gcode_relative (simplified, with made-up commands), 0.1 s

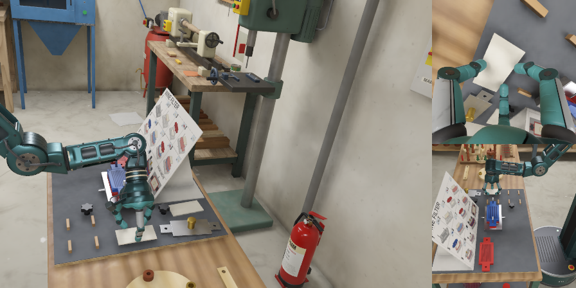R 534 -82 40, 0 0 -100, 4 100 0, 53, tips 0 -44 152, 26 15 151, -27 15 151. Base. Camera 304 -897 757, 44 78 -44, 90 -42 14

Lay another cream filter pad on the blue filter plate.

G91 G1 X0.0 Y0.0 Z0.0 A0.0 B0.0 C0.0 S35.9
